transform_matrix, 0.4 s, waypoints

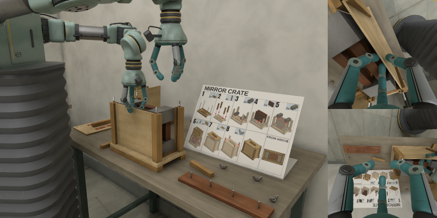R 596 -93 1160, 0 0 -100, -34 94 0, 41, tips 0 -28 146, 25 14 146, -25 14 147. L 455 79 1011, -2 -3 -100, -64 -76 4, 18, tips 0 17 147, 15 -9 146, -14 -9 147. Base. Camera 603 -849 1261, -4 96 -26, 100 4 -1
right matrix: -0.940 -0.340 0.004 0.596 -0.340 0.940 0.002 -0.093 -0.004 0.001 -1.000 1.160; gripper: 0.041; thumb: 0.000 -0.028 0.146; index: 0.025 0.014 0.146; middle: -0.025 0.014 0.147
left matrix: 0.766 -0.643 -0.021 0.455 -0.643 -0.765 -0.031 0.079 0.004 0.038 -0.999 1.011; gripper: 0.018; thumb: 0.000 0.017 0.147; index: 0.015 -0.009 0.146; middle: -0.014 -0.009 0.147
base: 0.000 0.000 0.000

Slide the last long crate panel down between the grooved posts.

right matrix: -0.940 -0.340 0.005 0.596 -0.340 0.940 0.002 -0.094 -0.005 0.001 -1.000 1.160; thumb: 0.000 -0.029 0.146
left matrix: 0.830 -0.558 -0.022 0.454 -0.558 -0.829 -0.026 0.115 -0.004 0.034 -0.999 1.057; gripper: 0.019; index: 0.015 -0.009 0.147; middle: -0.014 -0.009 0.146
